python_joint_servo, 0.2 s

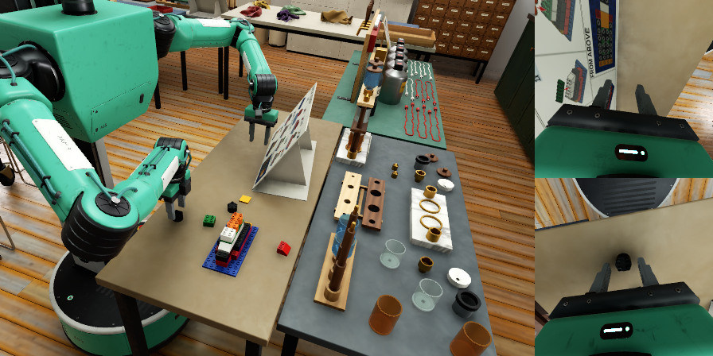R joints 72 23 -110 127 60 -80 106, 318 -41 756, -1 0 -100, -8 100 0, 50. L joints 64 75 -82 127 -105 79 -32, 415 347 833, -1 -2 -100, -100 -9 1, 45. Torso joints 603. Base. Camera 824 -685 1475, -27 76 -59, 92 38 8
right.servo_j([1.261, 0.396, -1.925, 2.223, 1.052, -1.389, 1.843])
right.gripper.move(0.050)
left.servo_j([1.111, 1.307, -1.435, 2.224, -1.836, 1.387, -0.555])
left.gripper.move(0.045)
torso.move(0.603)
base.move(0.000, 0.000, 0.000)

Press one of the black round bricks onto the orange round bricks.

right.servo_j([1.235, 0.399, -1.939, 2.200, 1.014, -1.379, 1.859])
